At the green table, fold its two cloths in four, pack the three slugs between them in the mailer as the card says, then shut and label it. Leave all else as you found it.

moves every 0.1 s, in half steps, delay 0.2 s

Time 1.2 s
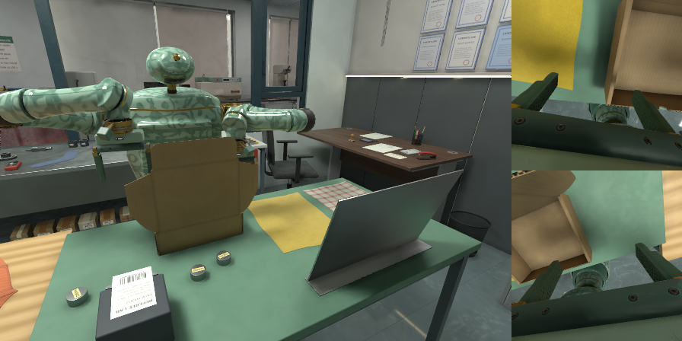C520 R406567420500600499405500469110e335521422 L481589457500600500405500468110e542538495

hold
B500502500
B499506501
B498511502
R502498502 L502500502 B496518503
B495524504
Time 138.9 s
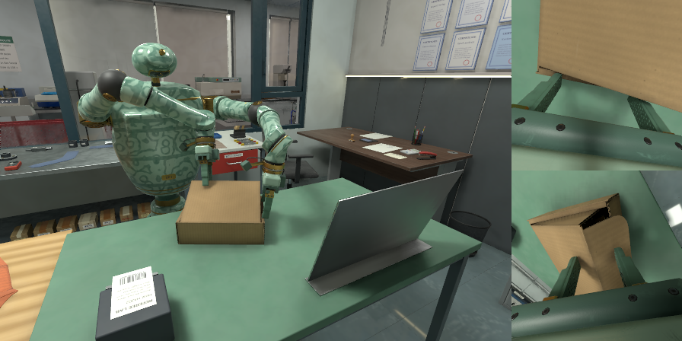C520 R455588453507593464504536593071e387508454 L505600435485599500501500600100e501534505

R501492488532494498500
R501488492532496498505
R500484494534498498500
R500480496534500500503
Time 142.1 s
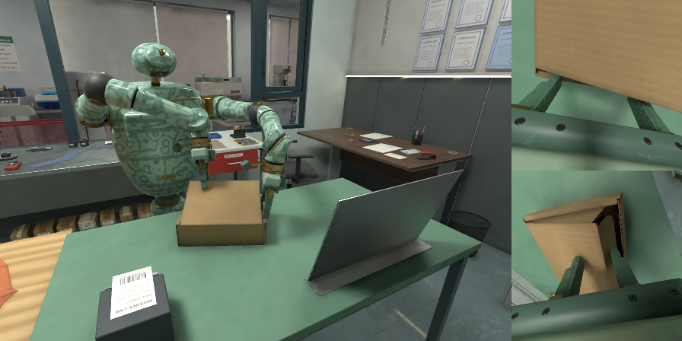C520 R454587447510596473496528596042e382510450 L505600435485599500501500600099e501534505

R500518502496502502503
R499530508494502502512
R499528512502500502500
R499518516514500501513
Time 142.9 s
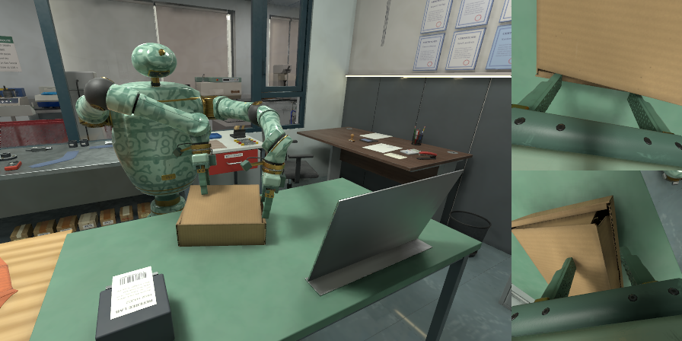C520 R454593451510597480496520598067e383514448 L505600435485599500501500600099e501534505

R500502502
R500502502502500500500
R500504502502500500507
R502514506504500500500
R501524512506500500511
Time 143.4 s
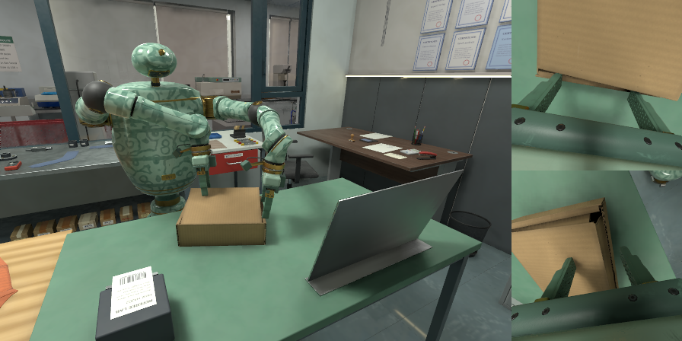C520 R454594452510598484496516599067e383515448 L505600435485599500501500600099e501534505

R501530512506500500500
R499532510506500500500
R500532506
R500530504
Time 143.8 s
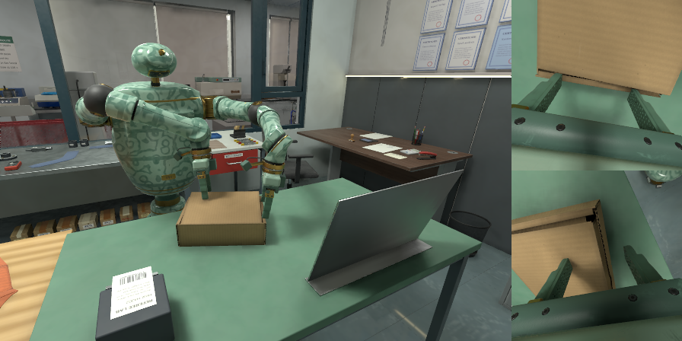C520 R454599454509599488496513599078e383519448 L505600435485599500501500600099e501534505

R502520504
hold
hold
R500492502 L506496500
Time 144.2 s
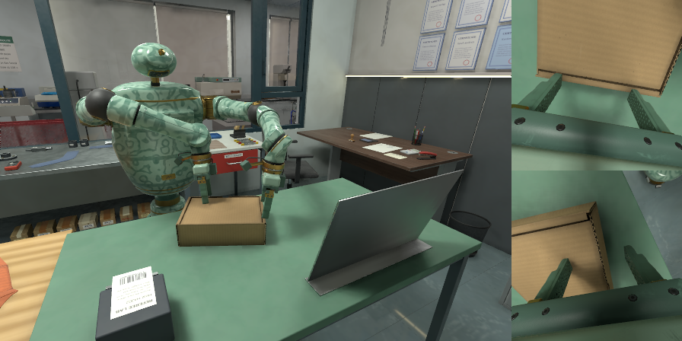C520 R454601454509599486497515599079e384520448 L505600435485599500501500600099e501534505

R498468500506498500497 L512482501
R491450485500498498500 L524480502
R478444472494496498491 L530490504498500498500
R461450453488494497500 L526514504498498498500
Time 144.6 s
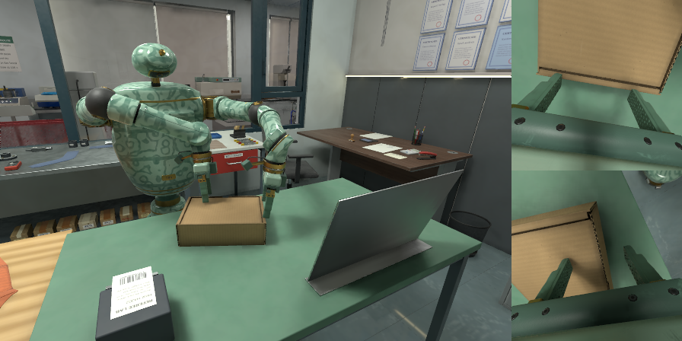C520 R454597454509599487496513599076e382517447 L507599435485599500501500600100e501533505

R452454437484494499492 L518536505500496496500
R447458428482492499500 L506552506500494496500
R443458426480492499491 L497554508500492494500
R443456428480492499500 L496536506
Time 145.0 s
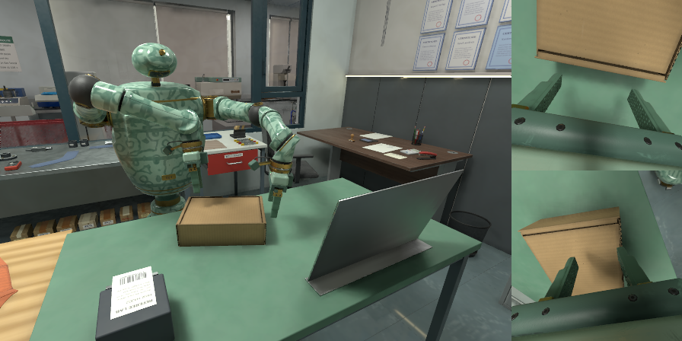C520 R446587443512597478492523597059e371508444 L512603436487599499499500600100e502537506

R446458432482492499500e440460496
R467474458488496499500
R487492485
hold
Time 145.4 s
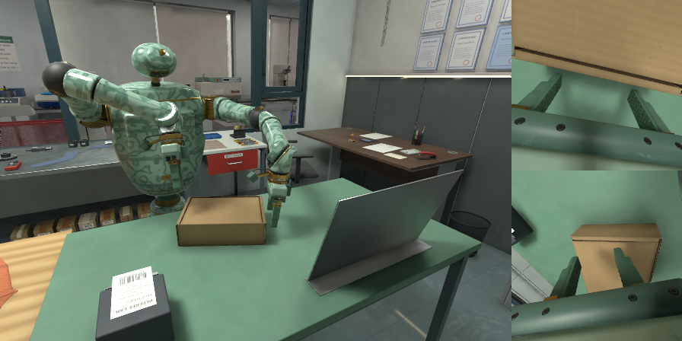C520 R434578429515593467487535593050e359500442 L511609437489599499496500600100e502539506

R500500500500500500500
hold
hold
hold
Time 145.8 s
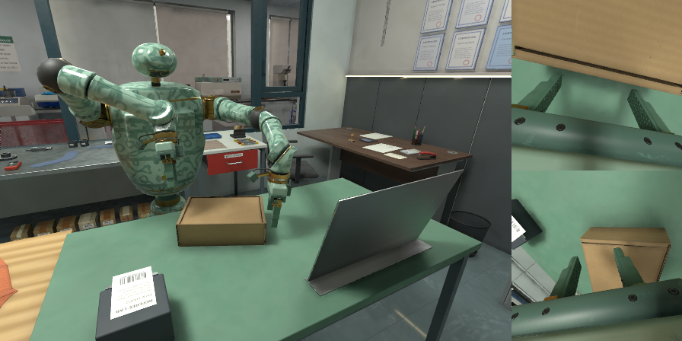C520 R434578428515593466487536592050e359500442 L511609437489599499496500600100e502539506

R502500502
hold
hold
hold
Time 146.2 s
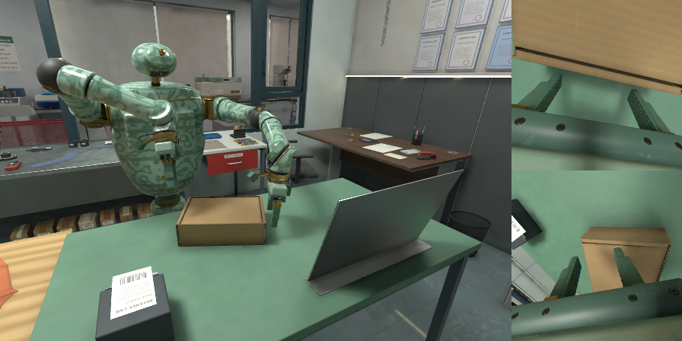C520 R434578428515593466487536592050e359500442 L511609437489599499496500600100e502539506

L488502501e500492498
L476504502
L469504508500496500500
L467502514500490500500
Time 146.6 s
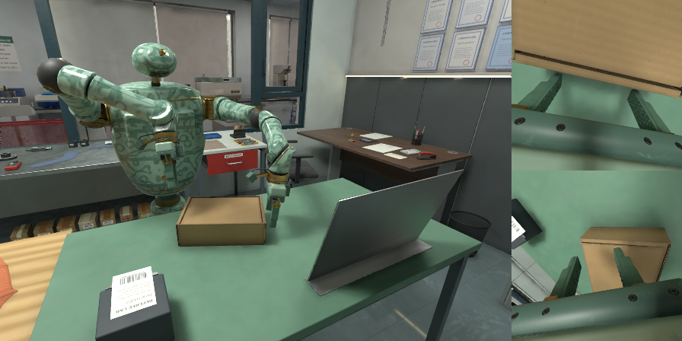C520 R434578428515593466487536592050e359501442 L509610437489599499497501600100e502537506

L462502522500486500500
L456500525500482500500
L454500529500480500500
L454498529500480502500
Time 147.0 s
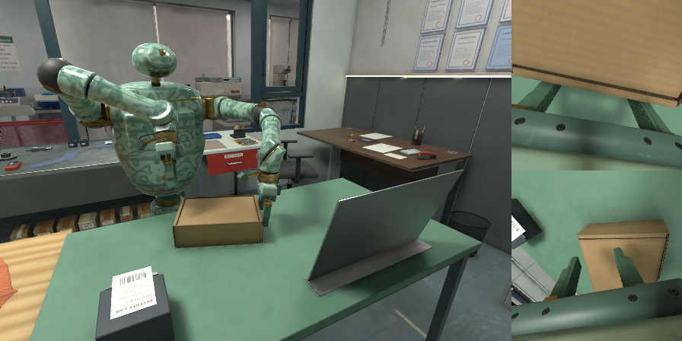C520 R434578428515593466487536592050e359501442 L501610441490599498487501599100e506534511

L452500527502480502500
L452500525502480502500
L450500523500480500500e502480502
L451498521500480500500e500476502
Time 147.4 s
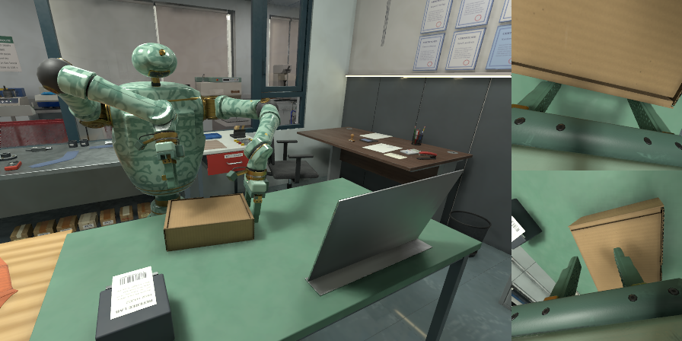C520 R434578428515593466487536592050e359501442 L492611446490599496473501596100e509531514

L449498519500480502500e496478498
L453498517502480502500e494482496
L469498510e494492494
L488500503500496500500
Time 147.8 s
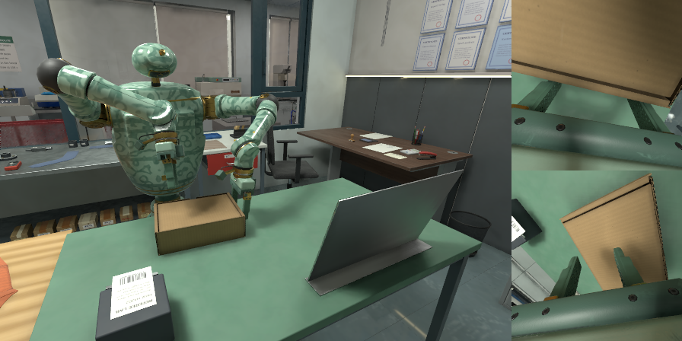C520 R434578428515593466487536592050e359500442 L481610449490599495459501591100e509526514

hold
hold
hold
R491506457486494497493 L519484509
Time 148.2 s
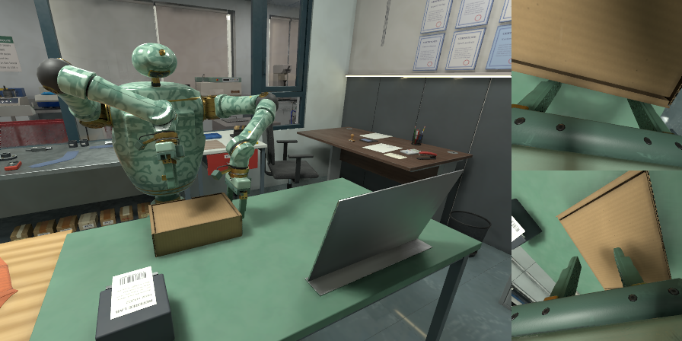C520 R434578428515593466487536592050e359501442 L480610450491599495457501590100e509526514

R486514415470488496486 L539466517500500500489
R481516396464484496500 L547444517
R481516396462484493493 L543428513502500498487
R479516396462484493500 L541416511502500496500
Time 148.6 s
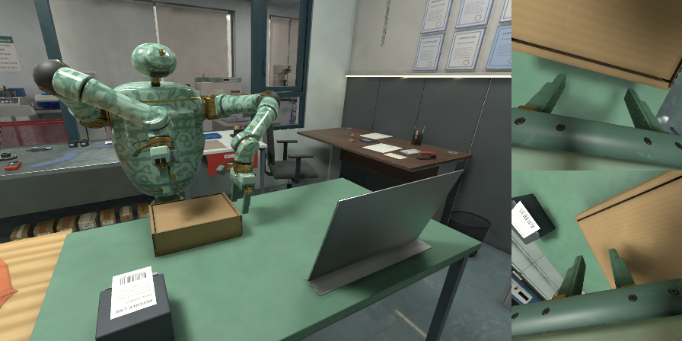C520 R432581414520586453481551584036e356502441 L486604452490599494457501590089e512523519

R479518396464486494497 L539410511502500496487
R481522396466486496500 L541406511502500496500e502454526
R481528396468488496500 L541406511502500496488e497450522
R481536398472488494500e478566476 L542406509502500496500
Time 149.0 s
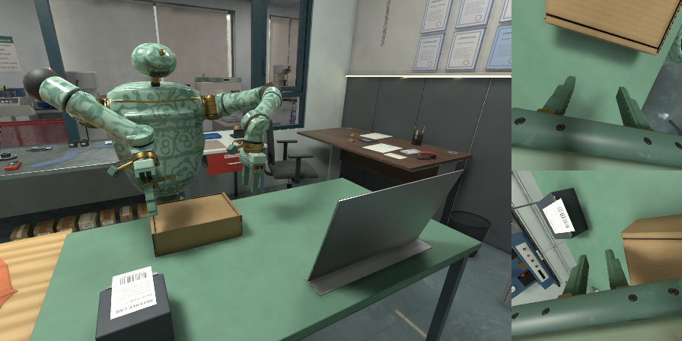C520 R428584392529571435476571566026e351508437 L495586454493600495457501590063e514514526

R480540404478490495500e474578476 L538412509502500496500
R486528439486494497500e483558485 L524444506
R493510478
L502496502
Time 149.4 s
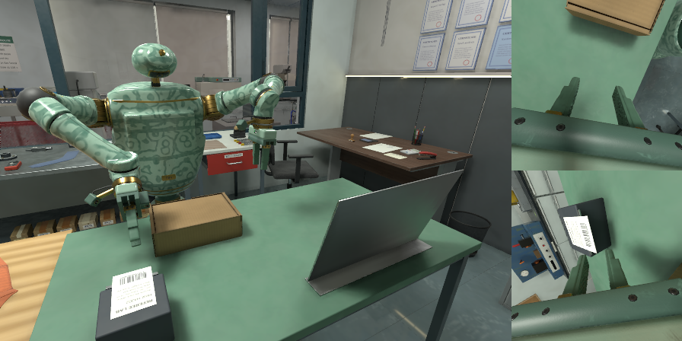C520 R424592374535560428473580554026e347521433 L502569456495600496457501590051e513507529

hold
R500502498
R505518484
R510532473 L500500502
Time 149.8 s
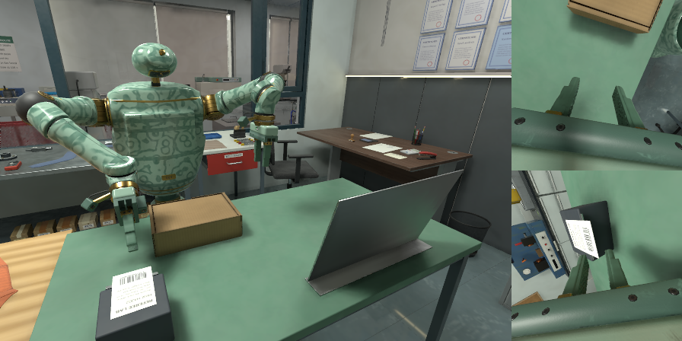C520 R424592373535559427473581553026e347522433 L502569456495600497457501590051e513506529

R514534469
R514524469
R514512471
R512504473
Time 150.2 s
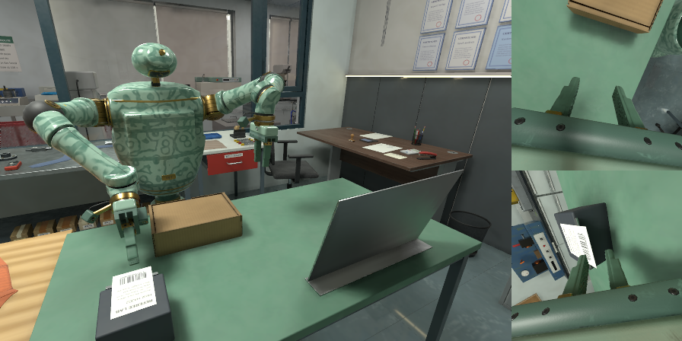C520 R427598367535559427473581553026e352529433 L503569456495600497457501590051e513506529

R512500475
R512500477500500500491
R507496486
R502490494498500500483
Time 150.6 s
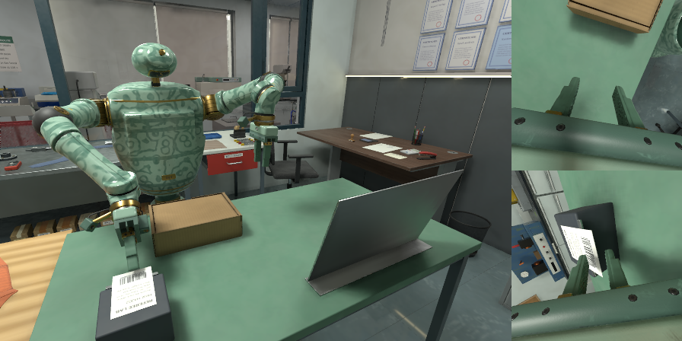C520 R430599361535559427473581553026e356532433 L503569456495600497457501590051e513506529

R500488500
R500488498500500500491
R500490498
R500498500
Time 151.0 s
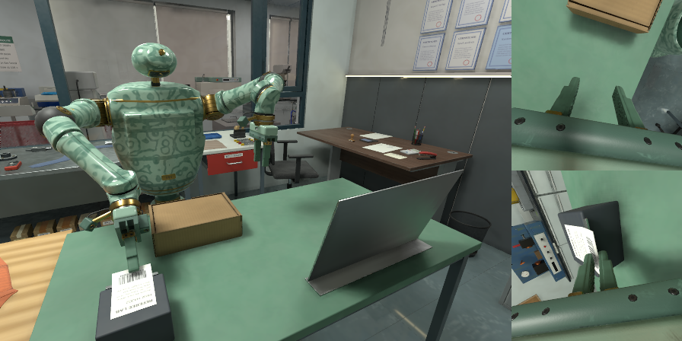C520 R430596361535559427473581552003e356531434 L502569456495600496457501590051e513506529

hold
hold
hold
R500486502
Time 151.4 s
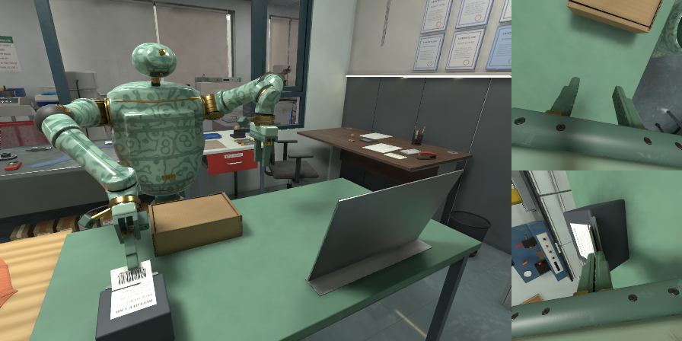C520 R430595360535558426474581552000e356530434 L502569456495600497457501590051e513506529

R500462500
R500438502e482466501
R495432512500500500500
R498438528
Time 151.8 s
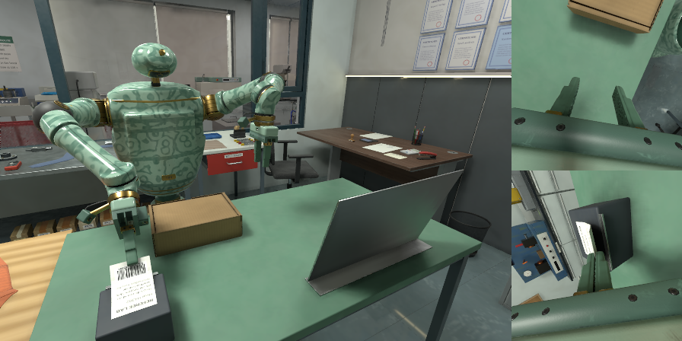C520 R430588360535559427473581553000e355526434 L503569456495600497457501590051e513506529

R503448544
R513464569
R520478592
R525488604500502500500
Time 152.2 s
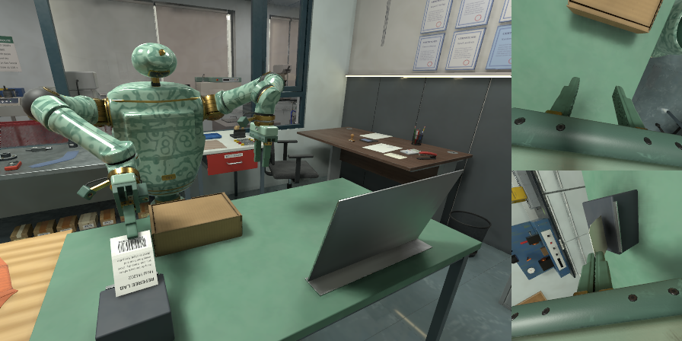C520 R431578369535559427474581553000e350517434 L502569456495600497457501590051e513506529

R527492606e525464516
R527492606500502502500e533464518
R525492608e539466521
R525494608e547472523
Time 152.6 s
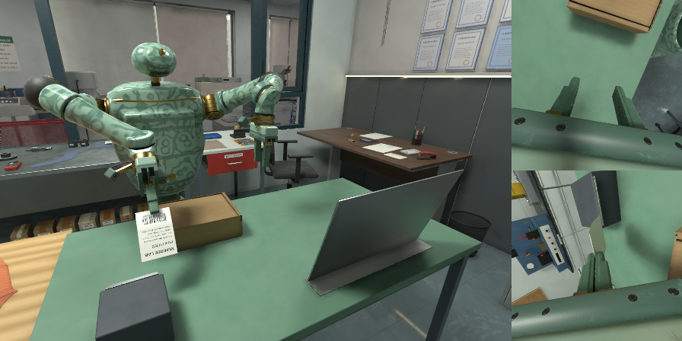C520 R436575391534559427474581552000e354509437 L503569456495600497457501590051e513506529

R527492606502502500500e554464532
R527492608e556464536
R527492608500502500500
R525492608
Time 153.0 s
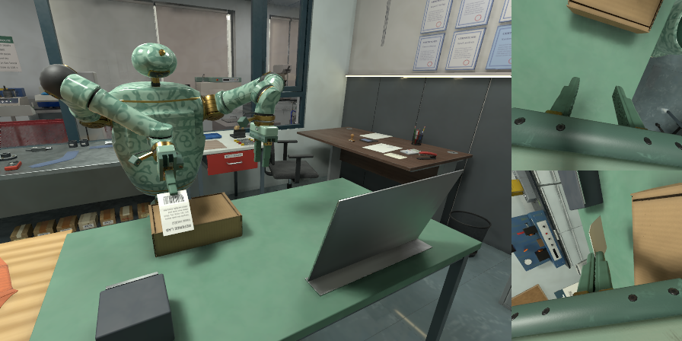C520 R442574416533559426475581553000e364502443 L503569456495600497457501590051e513506529

R523492600500502500500
R516496563
R506500524
hold
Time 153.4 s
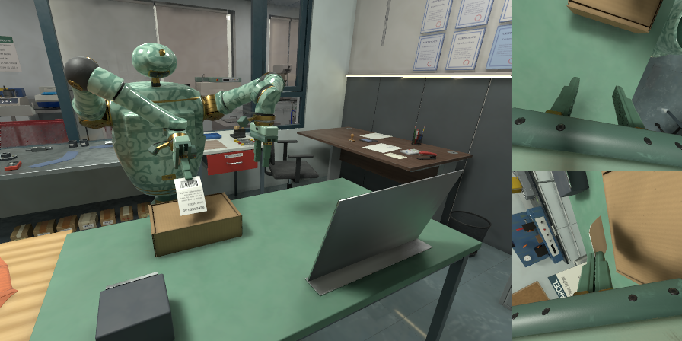C520 R446573432533559426475581553000e375498450 L503569456495600497457501590051e513506529

hold
hold
hold
R498514504
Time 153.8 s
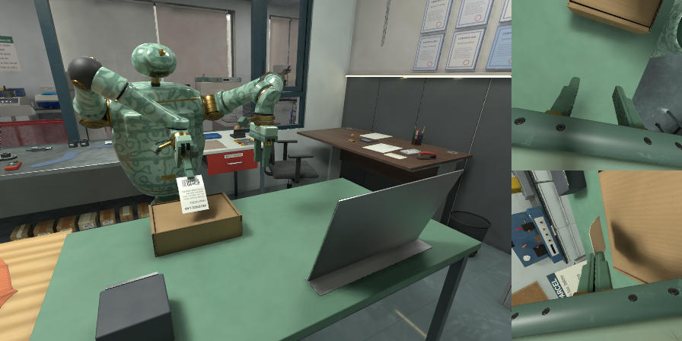C520 R447573432533559426475581553000e375499451 L502569456495600497457501590051e513506529

R495530508
R495538512
R495538512
R493536516
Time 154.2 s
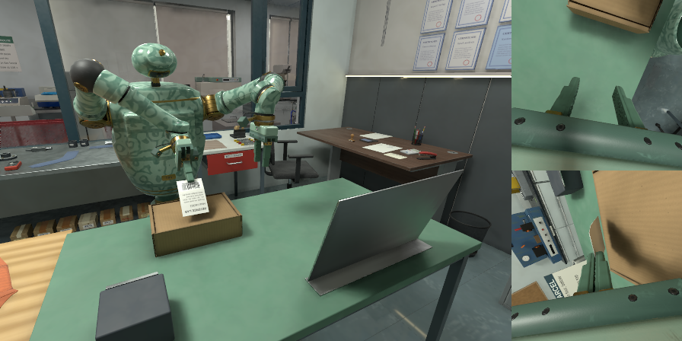C520 R446578433533559426475581553000e377501450 L503569456495600497457501590051e513506529

R491534517
R491532521
R491532521
R491534519
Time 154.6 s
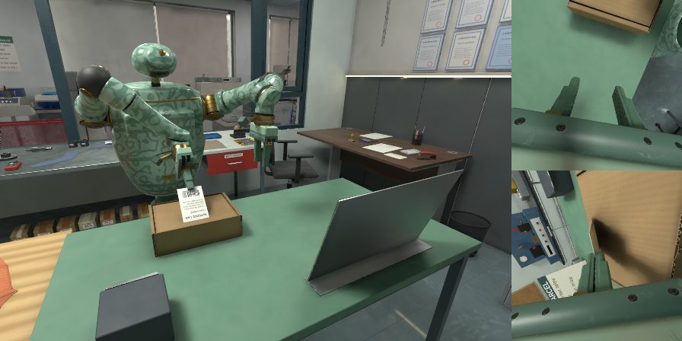C520 R445585437533559426475581553000e380505451 L503569456495600497457501590051e513506529

R493534518
R493536516
R495534512500500500510
R498520506500500500508
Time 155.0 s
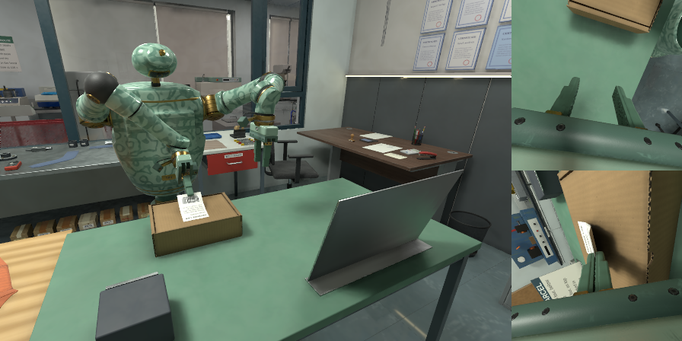C520 R443593440533559426475581553000e384510451 L503569456495600497457501590051e513506529

R498504504500500500508
R500494502
hold
hold
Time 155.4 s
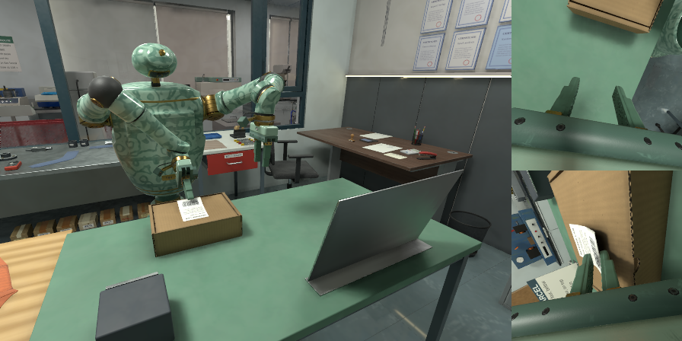C520 R443595441533559426475581553013e385511452 L503569456495600497457501590051e513506529

R498498500
hold
hold
R491496521
R483494539502500502500
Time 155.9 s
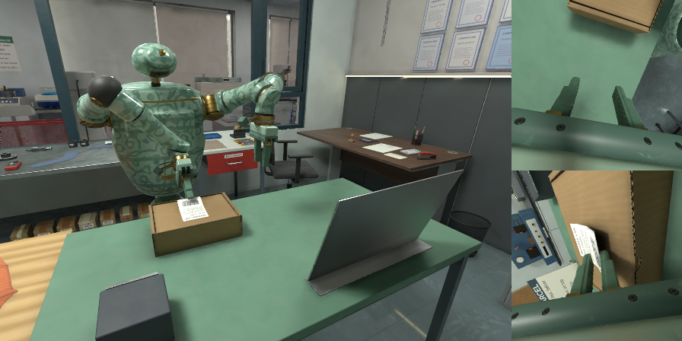C520 R443595441533559426475581553013e385511452 L503569456495600497457501590051e513506529

R483484539508500505500
R490476523516500507496
R500484498525502512500
R507498478531502514493
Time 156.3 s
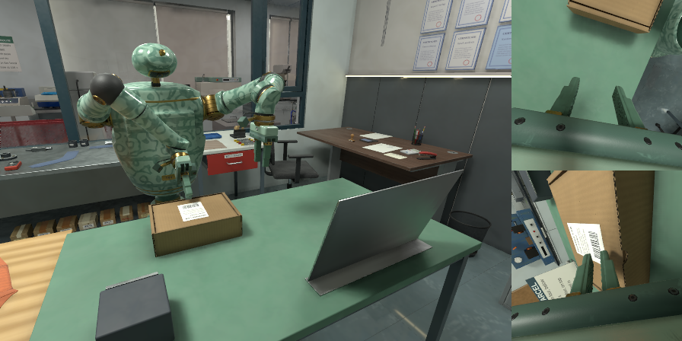C520 R440593447531562428473578556012e384508452 L503569456495600497457501590051e513506529

R512514471531500512500
R512526473527498510500
R509536481518500505500
R505538488508500503500
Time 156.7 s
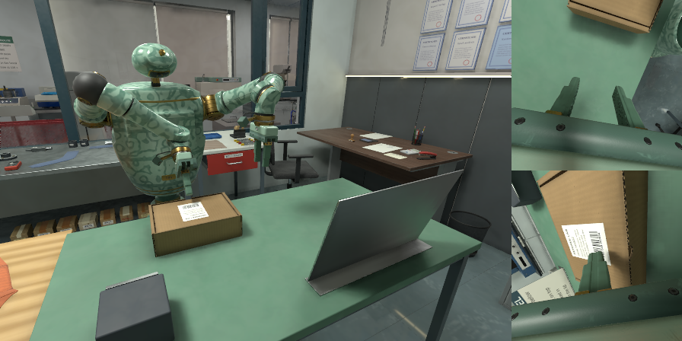C520 R442594443525578443467562571000e376512445 L503569456495600497457501590051e513506529

R500524496
hold
hold
hold
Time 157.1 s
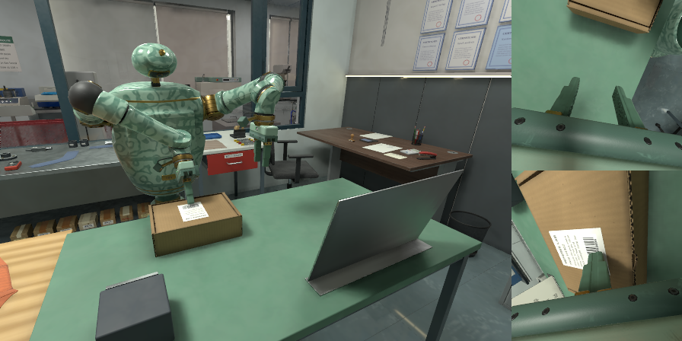C520 R443599441523582447466558574000e376515444 L502569456495600496457501590051e513506529

R500494496502500502500
R503480490504500502500
R510474477508500503500
R514482469514500505500
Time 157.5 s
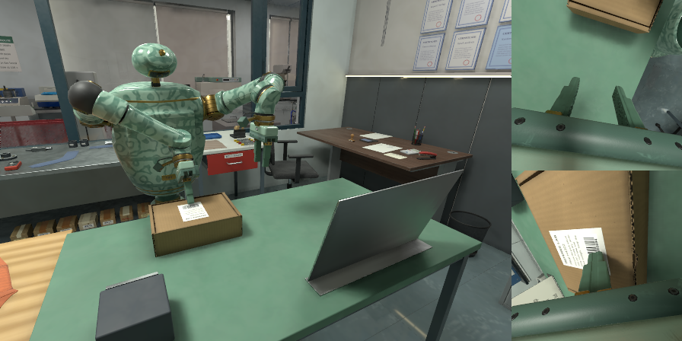C520 R443596439522583449466556575000e375514443 L503569456495600497457501590051e513507529

R514498469516500507500
R512510473512500505500
R509522483
R505524490502500500500
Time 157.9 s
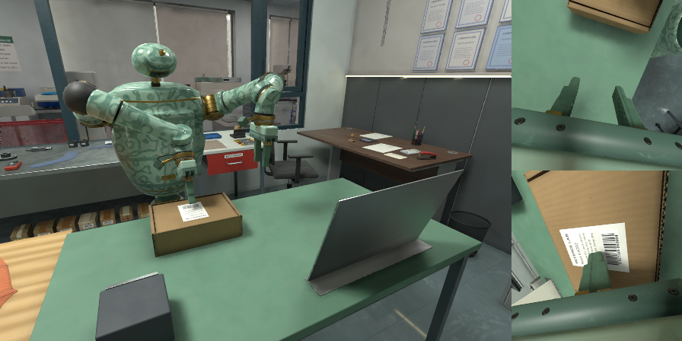C520 R446596433519588456464548580000e373516442 L503569456495600497457501590051e513506529

R502504494
R503482488504500502500
R510476475508500503500
R514484469514500505500
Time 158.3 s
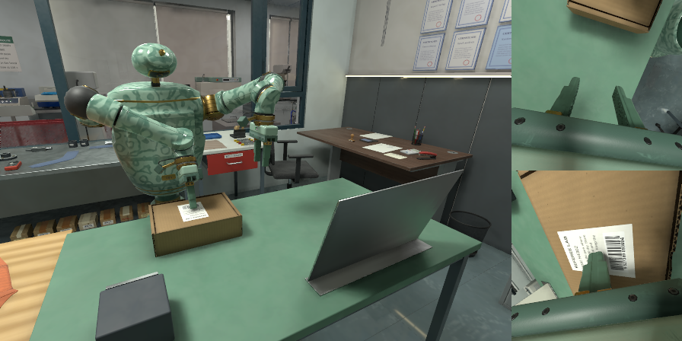C520 R447597431518589458463546581000e373518442 L503569456495600497457501590051e513506529

R514500469514500505500
R512510473512500505500
R507520482
R503526490
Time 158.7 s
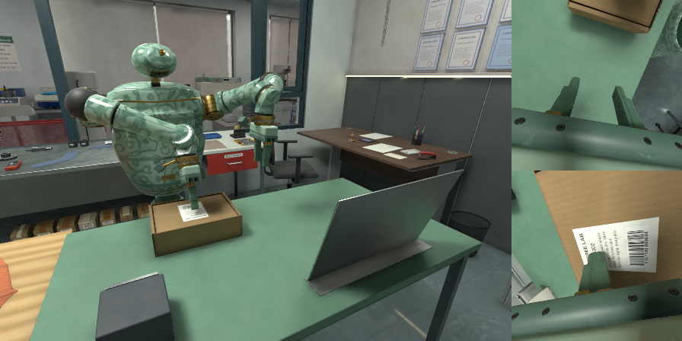C520 R450597425515593467462537585000e374520442 L503569456495600497457501590051e513506529

R500520498
hold
hold
R496476498502500502500
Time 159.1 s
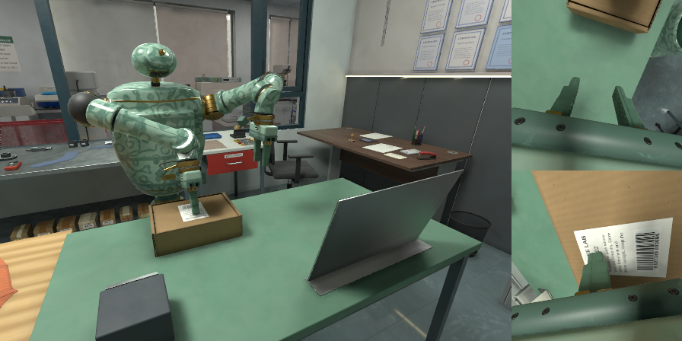C520 R450599424515593467462536585000e375522442 L502569457495600496457501590051e513506529

R486442493502500502510
R463432481504500502509
R436444474506500502508
R420458467506500502500
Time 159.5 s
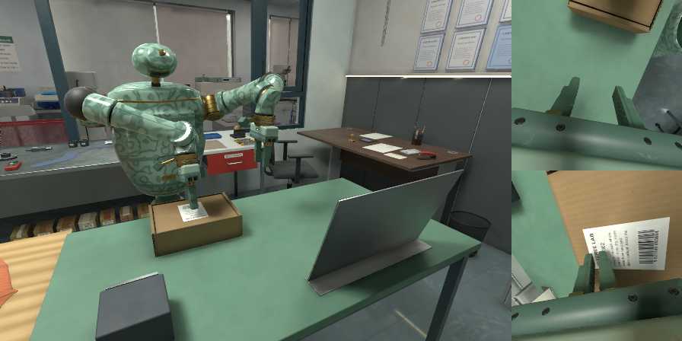C520 R447590422514594468461534586010e371517441 L503569456495600497457501590051e513506529

R414466462508500503509
R412468462508500505500
R410466462508500505508
R410464462508500505500
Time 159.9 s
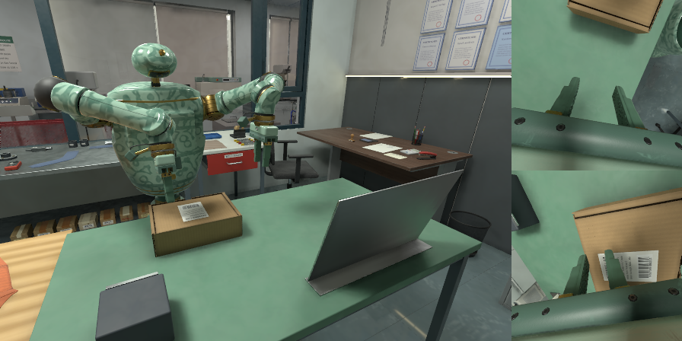C520 R430582414512596473461529587025e354511437 L503569456495600497457501590051e513506529

R408466462510500505508
R410468462510500505500
R410468462508500505509
R410466464508500505500
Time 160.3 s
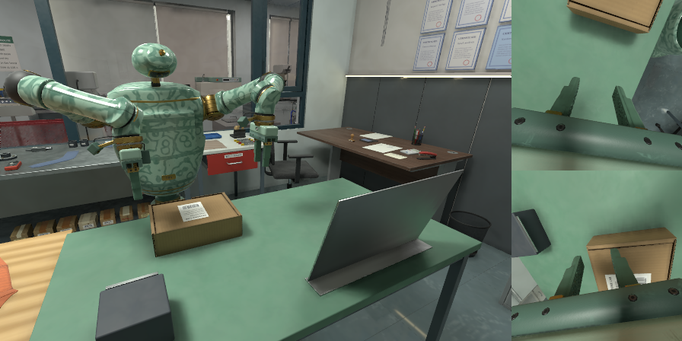C520 R411575406510597480460523589041e337508436 L502569456495600497457501590051e513506529

R416468466508500505500
R447480478
hold
R498498500
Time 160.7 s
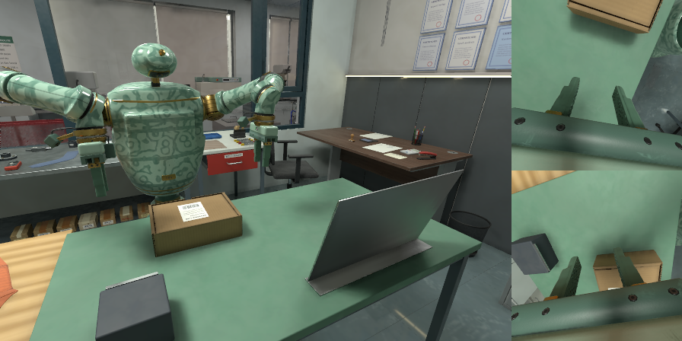C520 R395569400508598485459517590050e326506438 L502569456495600497457501590051e513506529

hold
hold
hold
hold
